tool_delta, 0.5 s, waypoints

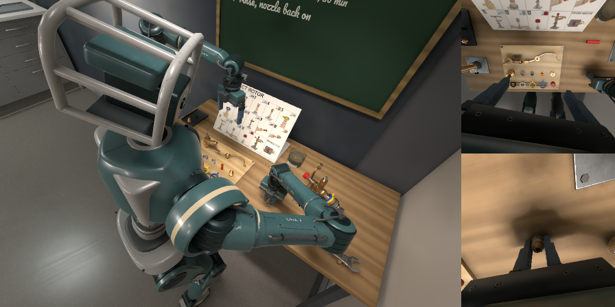R 229 835 500, 0 100 1, 79 0 -61, 23. L 32 548 734, -1 100 0, 65 0 -76, 110. Base. Camera 850, 5 73 68, 100 -7 0

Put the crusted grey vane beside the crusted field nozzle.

R500500501500500500513 L500500500 B500500500
